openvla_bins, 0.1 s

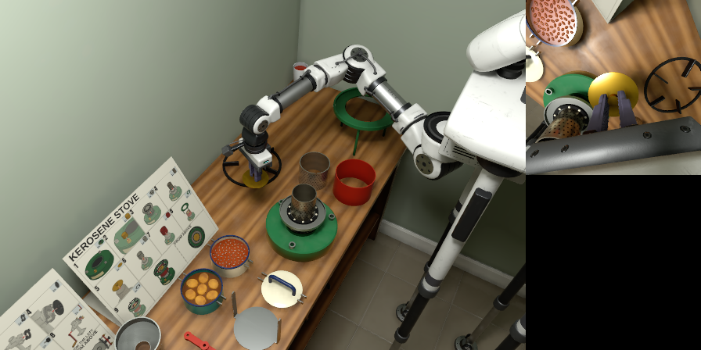R -22 0 1409, 0 67 74, -55 -62 56, 16. Base. Camera 2042, -1 -67 -74

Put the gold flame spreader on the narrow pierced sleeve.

141 127 117 129 111 110 0 128 128 128
